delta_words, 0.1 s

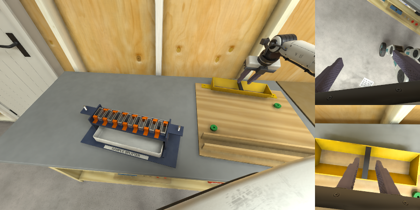R 493 449 580, 8 94 33, 97 0 -23, 42. L -462 304 -106, 0 100 0, 83 0 56, 128. Base. Head -17 48. Camera 540, 0 75 66, 100 0 0

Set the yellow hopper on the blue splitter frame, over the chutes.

R up 1 tipaway 0 L right 0 B500500500 E501500
